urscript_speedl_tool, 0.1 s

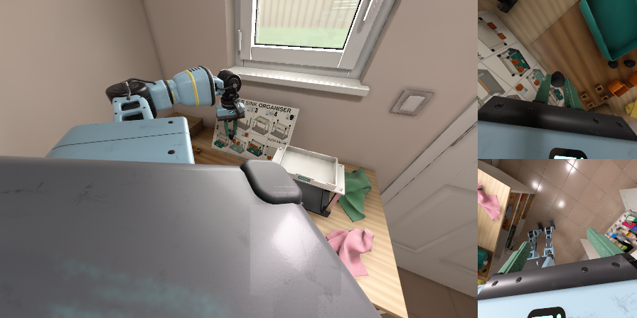R 347 126 -274, 0 100 1, 31 1 -95, 110. L -34 381 603, 0 100 0, -97 0 -25, 25. Base. Head 72 42. Camera 584, 0 67 75, 100 0 0

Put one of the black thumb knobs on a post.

speedl(in_tool([0.000, 0.000, 0.000, 0.00, 0.00, 0.00]), a=5) # right
rq_move(0) # right
speedl(in_tool([0.150, -0.177, -0.028, 0.00, -0.01, -0.49]), a=5) # left
rq_move(253) # left
set_base([0.000, 0.000, 0.00])
set_head([0.00, 0.00])
